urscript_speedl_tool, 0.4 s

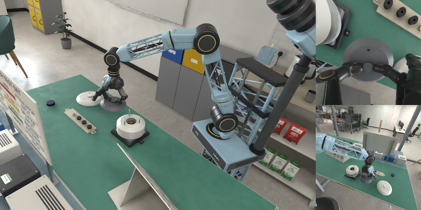R -176 732 1042, -1 100 0, -95 -1 31, 22, tips 0 -25 157, 30 107 170, 0 20 159, -30 108 170. Base. Camera 826, 7 57 82, 99 -12 0

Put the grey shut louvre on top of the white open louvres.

speedl(in_tool([0.111, -0.157, -0.175, 0.01, 0.00, 0.53]), a=5)
rq_move(242)
set_thumb([0.000, 0.000, 0.000])
set_index([0.000, -0.013, 0.008])
set_middle([0.000, 0.000, 0.000])
set_ring([0.000, -0.011, 0.007])
set_base([0.000, 0.000, 0.000])
